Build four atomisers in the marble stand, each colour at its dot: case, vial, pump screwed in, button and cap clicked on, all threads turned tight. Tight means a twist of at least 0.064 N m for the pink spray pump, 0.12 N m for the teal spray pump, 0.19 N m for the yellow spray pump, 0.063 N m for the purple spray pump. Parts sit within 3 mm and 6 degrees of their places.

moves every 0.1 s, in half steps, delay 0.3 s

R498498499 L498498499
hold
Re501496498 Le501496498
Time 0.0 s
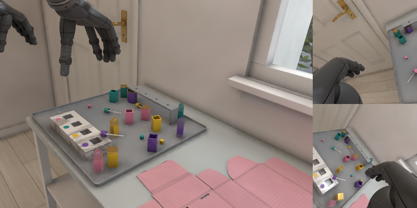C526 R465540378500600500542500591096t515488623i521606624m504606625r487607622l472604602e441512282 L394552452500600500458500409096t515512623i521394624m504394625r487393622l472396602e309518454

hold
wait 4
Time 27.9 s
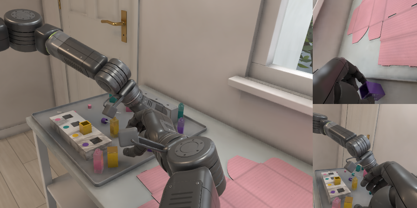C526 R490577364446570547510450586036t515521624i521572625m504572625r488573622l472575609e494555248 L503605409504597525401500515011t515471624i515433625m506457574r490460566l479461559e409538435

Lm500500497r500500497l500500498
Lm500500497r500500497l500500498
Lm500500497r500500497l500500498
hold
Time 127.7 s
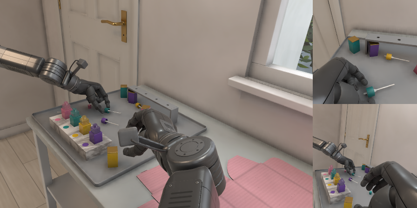C526 R490577365446570546510450586036t515521624i521572625m504572625r488573622l472575609e494555248 L458611464554582482470498404016t515475624i515431625m506457574r490460566l479461559e346558456

Lt500497500i500503500
Lt500495500i500505500
hold
Lt500495500i500506500
Lt500496500i500507499
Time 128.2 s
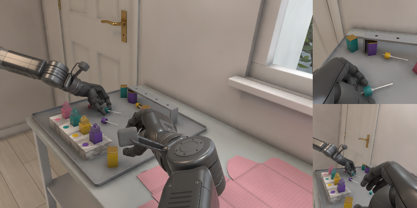C526 R490577364446570546510450586036t515521624i521572625m504572625r488573622l472575609e494555248 L459612464555582482471499404016t515475624i515432625m506457574r490460566l479461559e347559456

Lt500496500i501508499
Lt500496500i501508499
Lt500497499i500505499
Lt501491497i502511496m500500498r500499498l500500498
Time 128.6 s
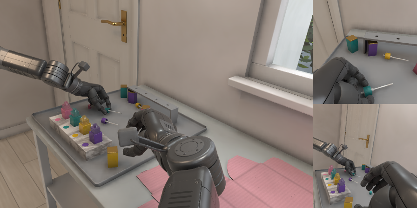C526 R490577365446570546510450586036t515521624i521572625m504572625r488573622l472575609e494555248 L459612464555582482471499404008t515469624i515435626m506457574r490460566l479461559e347559456

Lt502485495i503517494m500500497r500500497l501500497
Lt502483494i503517494m500500497r500500497
Lt501483494m500500497r500500497l501499497
Lm500500497r500500497
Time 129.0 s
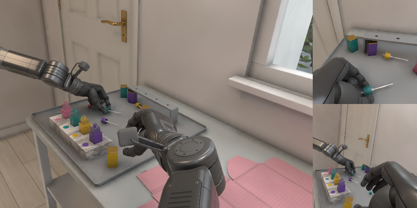C526 R490577364446570546510450586036t515521624i521572625m504572625r488573622l472575609e494555248 L459612464555582482471499404006t515468624i516438626m506457573r490460565l479461559e347559456

Lt501484495m500500497r500500497l500500498
Lm500500497r500500497l500500498
hold
L498488499501502502500m500500497r500499498l500499498
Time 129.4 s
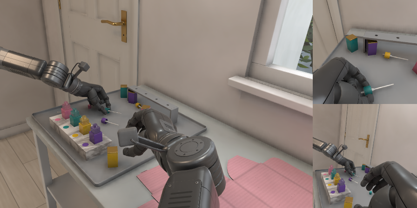C526 R490577364446570546510450586036t515521624i521572625m504572625r488573622l472575609e494555248 L459612463555582482470499404004t516467624i517439625m507456569r490460561l479460555e347559456

L497468497504506507500e503472505
L497450490506512515500t501486495i501514495m500499497r500499498
L495444481510518524500t501491497i500509497l500499499
L491450475512522530500t501493498i500507498r500499499
L490454472515524533500t502493498r499498499
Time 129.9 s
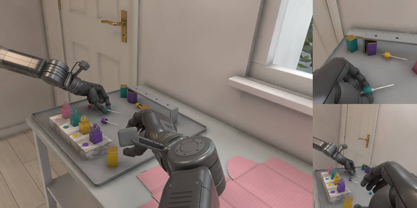C526 R490577365446570546510450586036t515521624i521572625m504572625r488573622l472575609e494555248 L458611463553583482469498405005t515467624i517439625m507456565r490459558l479460552e348558457

L490456472515524533500
L492460471516524531500
L491462473518524530500
L490466472520524530500
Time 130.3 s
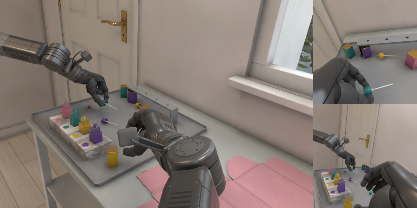C526 R490577364446570546510450586036t515521624i521572625m504572625r488573622l472575609e494555248 L457601459535592483457499410006t515468624i515438625m507455563r490458556l478459551e351549458

L490466472520524530500e534458497
L490468470522524527500
L492466469522524527500
L490468470524524527500
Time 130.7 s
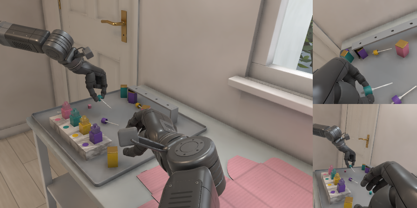C526 R490577364446570546510450586036t515521624i521572625m504572625r488573622l472575609e494555248 L454595454513599491443500418006t516468624i515438625m507455563r490457556l478459551e357542458

L490470470526524526500t499493498i501508498m500500501
L488472470525524524500
L488472470526524522500
L487472468526524522500
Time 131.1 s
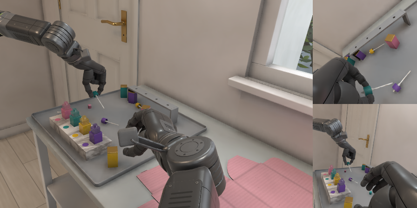C526 R490577364446570546510450586036t515521624i521572625m504572625r488573622l472575609e494555248 L452589449494600505431499428006t516468624i515438625m507455563r490457556l478459551e363535457

L487472466528524521500e535460485
L487472466528522521500
L485472467530522519500
L485474465531524517500
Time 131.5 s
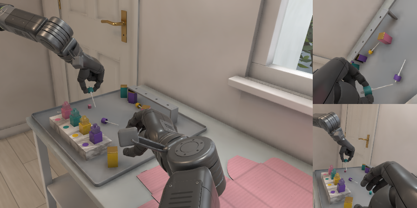C526 R490577364446570546510450586036t515521624i521572625m504572625r488573622l472575609e494555248 L450584445483596522422500438006t515467624i515438626m507456564r490457556l478459551e369529455

L482476463531524515500
L482476461531524515500
L481480459533522514500t501492498i501509497
L478482456533524514500t502490498i502511497m500500499
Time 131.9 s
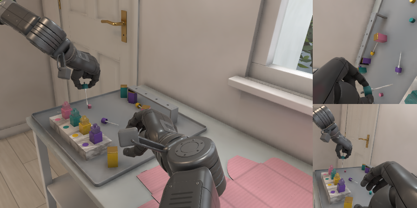C526 R490577364446570547510450586036t515521624i521572625m504572625r488573622l472575609e494555248 L447578438475585546412500452006t515467624i515438626m507456564r490457556l478459551e375522452

L479496458532522512500t501492498i501509497e544470470
L480512464531522508500t501490497i502510497e547468465
L486522477524516506500t500491498i501509498m500499500e541472468
L491514488t501492498i501507498
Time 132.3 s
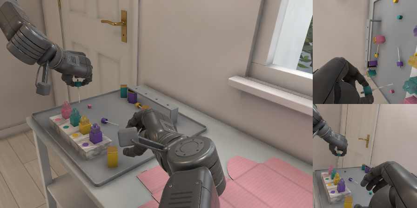C526 R490577364446570547510450586036t515521624i521572625m504572625r488573622l472575609e494555248 L444574431476570567406500467006t515468624i515438625m507456564r490457556l478459551e382517448

Li501508498
hold
hold
L498504501499500498500
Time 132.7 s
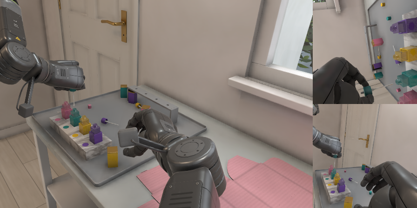C526 R490577364446570547510450586036t515521624i521572625m504572625r488573622l472575609e494555248 L441576427482557580403500478006t515467624i515438626m507455563r490457556l478459551e389512443

L496508499
L496510499501500498500
L496508501
L498508501
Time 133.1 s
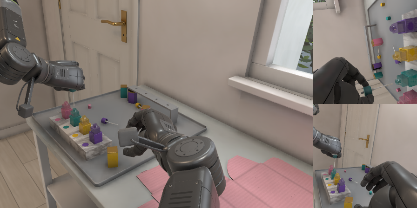C526 R490577364446570547510450586036t515521624i521572625m504572625r488573622l472575609e494555248 L441576427482558580403500478006t515468624i515438626m507455563r490457556l478459551e389512443

L498508501
L498508499
L498508501
hold
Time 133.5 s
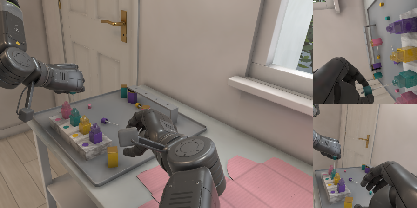C526 R490577364446570547510450586036t515521624i521572625m504572625r488573622l472575609e494555248 L441578427482557580403501477006t515468624i515438626m507455563r490457556l478459551e390514443

hold
hold
L496506499
L495516497498500499500
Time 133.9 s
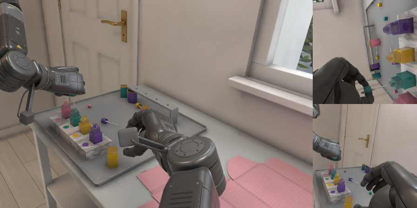C526 R490577364446570547510450586036t515521624i521572625m504572625r488573622l472575609e494555248 L441580427482557580403501478006t515468624i515438626m507455563r490457556l478459551e391515443

L495526497
L496528499
L498530501
L498528501e514514496
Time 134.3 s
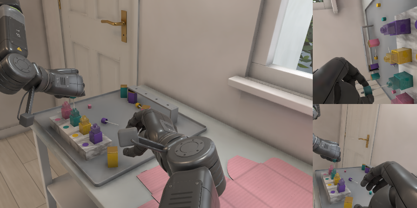C526 R490577364446570547510450586036t515521624i521572625m504572625r488573622l472575609e494555248 L441582426482558580403501477006t515468624i515438626m507455563r490457556l478459551e391516443

L498528501
L496528501
L498524499
L498514501
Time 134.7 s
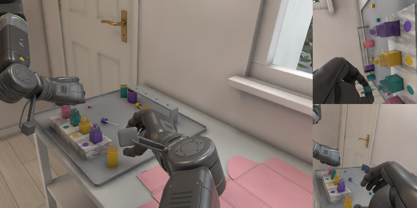C526 R490577364446570547510450586036t515521624i521572625m504572625r488573622l472575609e494555248 L441588426482558580403501477006t515468624i515438626m507455563r490457556l478459551e393520443

hold
Li501509497
Lt501490497i502511497
Lt501488496i502513496
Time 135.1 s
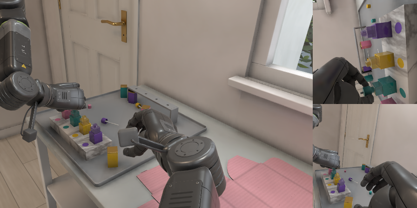C526 R490577364446570547510450586036t515521624i521572625m504572625r488573622l472575609e494555248 L441592426483558580403502477006t515467624i515438626m507455563r490457556l478459551e395523443

Lt501486496i502514496
Lt501493498i501507498
Lt501500500i500500499
Lt501501500i500499500
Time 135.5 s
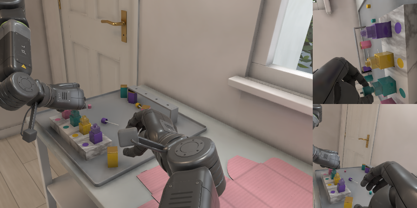C526 R490577364446570547510450586036t515521624i521572625m504572625r488573622l472575609e494555248 L441592426483558580403502478006t514467624i515438626m507455563r490457556l478459551e395523443

Lt501502500i500499500
Lt501502500i500498500
Lt500503500i500498500
Lt500505500i500496500m500502503r500501502l500501502
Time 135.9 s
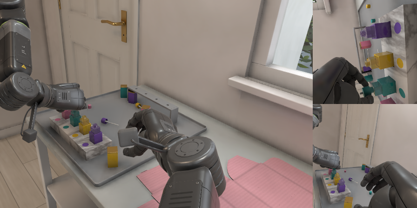C526 R490577364446570547510450586036t515521624i521572625m504572625r488573622l472575609e494555248 L441592426483558580403501478008t514469624i515436626m507455563r490457556l478459551e395523443

Lt500504500m500501504r500502506l501502505
Lm500501507r500501505l500501504
Lm499501507
L498488501m499500505r500500502l500500502
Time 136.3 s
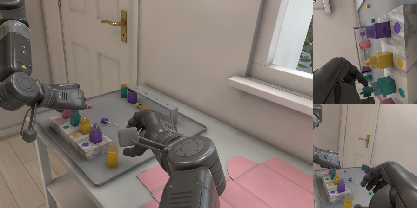C526 R490577364446570547510450586036t515521624i521572625m504572625r488573622l472575609e494555248 L441592426482558579403501478014t515473624i515433626m507456565r490458558l478459552e395523443

L498470501496498499500r500500502
L502458508487492497500t501501500i500499500m500500502r500500502
L507462519478484493500t500501500m500500502r500500502l501500502
L512476528471480491500r500500502
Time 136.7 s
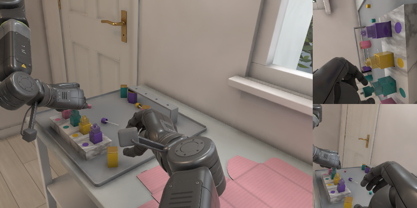C526 R490577364446570547510450586036t515521624i521572625m504572625r488573622l472575609e494555248 L441591426482558579403501477015t515474624i515432626m506457572r490459562l478460557e395523443

L514488531468478490500e453500525
L514494529468478488500r500501501l500501501e458506521
L514498529467478486500e458512521
L512500528469478485500r500501501
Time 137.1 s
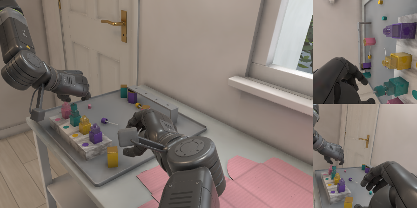C526 R490577364446570547510450586036t515521624i521572625m504572625r488573622l472575609e494555248 L443586429478570567405501467017t515475624i515431626m506457574r490459565l479460559e388520446

L510502528469478483500
L509504527471478483500
L511504526470480481500
L510506524472480480500
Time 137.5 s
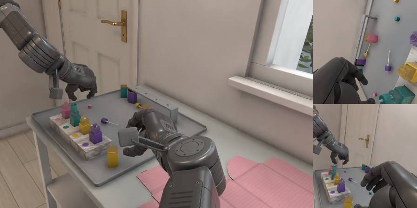C526 R490577364446570547510450586036t515521624i521572625m504572625r488573622l472575609e494555248 L446586434476585547411500453017t515475624i515430626m506457574r490460566l478461560e379522450

L509506525472478480500
L508508523474478480500
L506510523474478478500e466520511
L506512523475478476500
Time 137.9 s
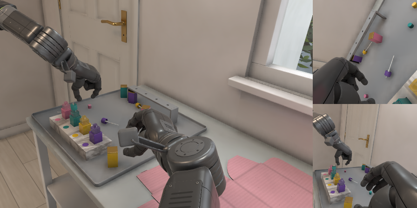C526 R490577364446570547510450586036t515521624i521572625m504572625r488573622l472575609e494555248 L449588438481595526419501441017t515475624i515430626m506457574r490460566l478461560e372527454

L506514521475478476500
L507514519477478475500
L507516517477478475500
L505518517479478475500
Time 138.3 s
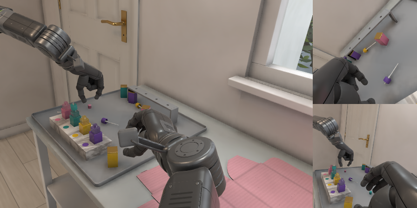C526 R490577364446570546510450586036t515521624i521572625m504572625r488573622l472575609e494555248 L451591442493599507429500430017t515475624i515430626m506457574r490460566l478461560e366531456

L504522515478478473500
L504524514480478472500
L504526509482478472500
L504528507482478472500e473532501
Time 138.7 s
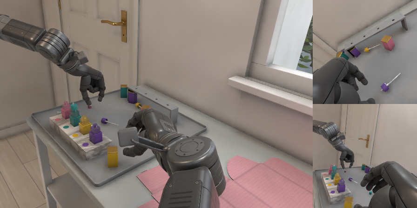C526 R490577364446570547510450586036t515521624i521572625m504572625r488573622l472575609e494555248 L453594445509599492440499420017t515475624i515430626m506457574r490460566l478461560e360537457

L503530503484478469500e473536499
L501526502487484474500e479526499
Le487518499
hold
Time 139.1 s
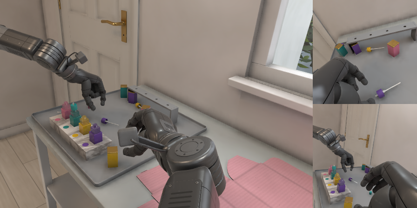C526 R490577364446570547510450586036t515521624i521572625m504572625r488573622l472575609e494555248 L455599446527595484451499413017t515475624i515430626m506457574r490460566l478461560e355544458

L499496498500498500500
hold
hold
L506518498499502498500
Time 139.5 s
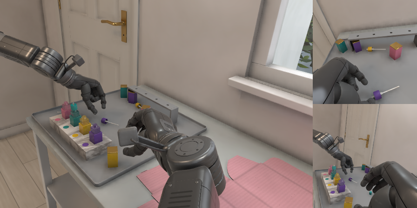C526 R490577365446570547510450586036t515521624i521572625m504572625r488573622l472575609e494555248 L456602447539590481457499410017t515475624i515430626m506457574r490460566l478461560e351548458

L513536494499504498500
L516544492
L514536492
L511528493
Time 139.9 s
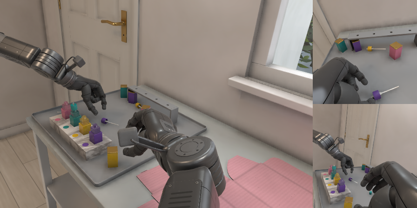C526 R490577364446570547510450586036t515521624i521572625m504572625r488573622l472575609e494555248 L456603446539590481457499410017t515475624i515430626m506457574r490460566l478461560e352548458

L509520494
L503512497
hold
hold
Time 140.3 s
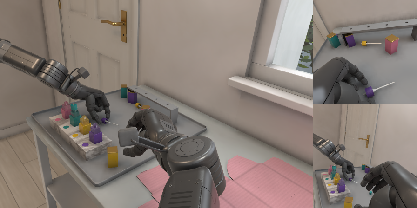C526 R490577364446570546510450586036t515521624i521572625m504572625r488573622l472575609e494555248 L460611445539590480456499410017t515475624i515430626m506457574r490460566l478461560e356553457

Lt500498500i499503500
Lt500496500i500505500
Li500506500
Lt500496500i500507499
Lt500496500i500507499
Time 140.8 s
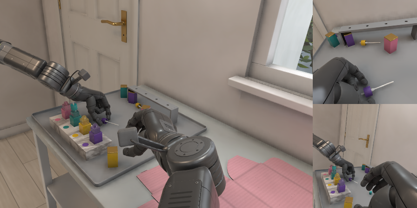C526 R490577364446570547510450586036t515521624i521572625m504572625r488573622l472575609e494555248 L460612445539590480456499410017t515475624i515431626m506457574r490460566l478461560e357554457

L497502497i501507499
Lt500496500i501506500
Lt500499499i500502499
Lt500493498i501508497m500500498r500500498l501499499
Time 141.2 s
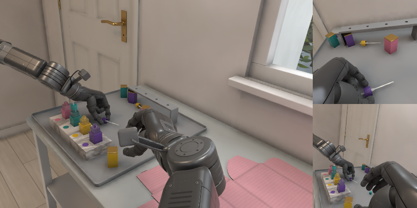C526 R490577365446570546510450586036t515521624i521572625m504572625r488573622l472575609e494555248 L460612445539590480456500410009t515470624i515436626m506457574r490460566l478461560e357554457

Lt501486496i502514495m500500497r500500497l501499497
Lt501484495i502515495m500500497
Lt501484495i502515495m500500497r500500497l501500497
Lm500500497r500500497
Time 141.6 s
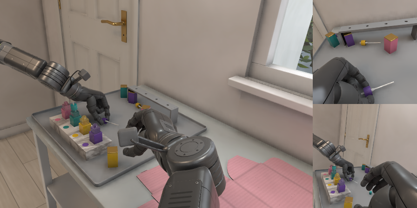C526 R490577364446570546510450586036t515521624i521572625m504572625r488573622l472575609e494555248 L460612445539590480456499410007t515469624i516439625m506456574r490460566l478461559e357554457

Lm500500497l501500498
Lm500500497r500500497l500500498
hold
L499490498501502502500m500500497r500499497l500500498
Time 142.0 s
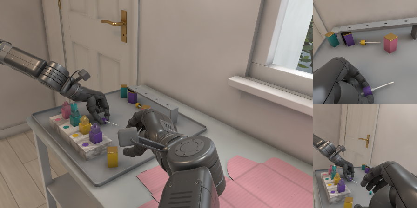C526 R490577364446570547510450586036t515521624i521572625m504572625r488573622l472575609e494555248 L460612445539590480456499410005t515468624i516440625m506456569r490460561l479461555e357554457

L499470496503506505500e509474502
L501454489507512513500t501486496i502513496m500500497r500499498l500499498e518458504
L503448481514518521500t501492498i501508498r500499498
L504454474515522527500t501494498i501506498m500499498r500499499l500499499
L503456472518524528500r500498500l500499500
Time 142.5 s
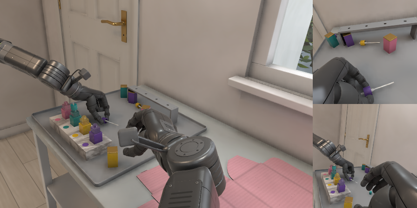C526 R490577365446570546510450586036t515521624i521572625m504572625r488573622l472575609e494555248 L460611444537591480455499411005t515468624i516440625m506456565r490459558l479460553e357552457

L503462472520524528500
L503464472521524525500
L504466470521524525500
L503466470521524525500
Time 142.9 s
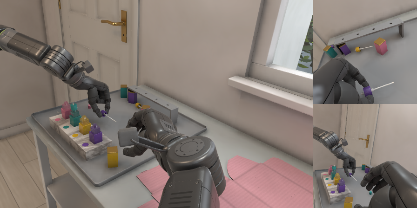C526 R490577364446570547510450586036t515521624i521572625m504572625r488573622l472575609e494555248 L460602440520597485443499418007t515469624i516439625m506455563r490458557l478459551e364543457

L503468470523524525500e549456483
L503470472525524522500e545458482
L503470470525524522500e544460480
L503472470526524520500e544464478
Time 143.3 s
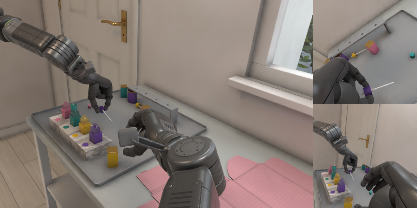C526 R490577364446570546510450586036t515521624i521572625m504572625r488573622l472575609e494555248 L461596435502600497431499428007t515469624i516439625m506455563r490457557l478459552e373536455

L500472469526524520500
L500472469527526518500
L500472469527524518500
L500474469529524517500
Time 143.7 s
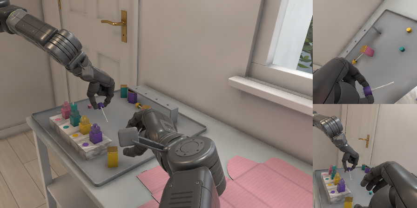C526 R490577364446570547510450586036t515521624i521572625m504572625r488573622l472575609e494555248 L461590430488598515420499439007t515469624i516439625m506455563r490457557l478459552e381528451

L500476467531524515500
L500476467530524513500
L500476467530524513500
L498476468530524513500e536466466
